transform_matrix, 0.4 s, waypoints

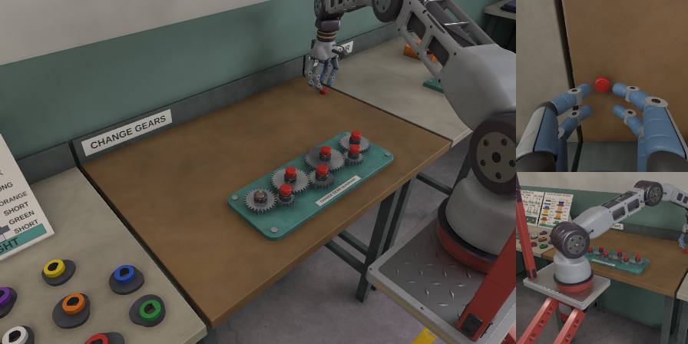R 959 -324 35, 1 0 -100, -2 100 0, 31, tips 19 -24 147, 18 23 147, -18 24 147, -18 -24 146. Base. Camera 168 626 608, 60 -50 -62, -65 -76 0
matrix: -1.000 -0.018 0.009 0.959 -0.018 1.000 0.001 -0.324 -0.009 0.001 -1.000 0.035; gripper: 0.031; thumb: 0.019 -0.024 0.147; index: 0.018 0.023 0.147; middle: -0.018 0.024 0.147; ring: -0.018 -0.024 0.146
base: 0.000 0.000 0.000

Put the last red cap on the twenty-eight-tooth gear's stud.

matrix: -1.000 -0.017 0.002 0.959 -0.017 1.000 0.001 -0.323 -0.002 0.001 -1.000 0.018; thumb: 0.018 -0.024 0.146; index: 0.018 0.024 0.147
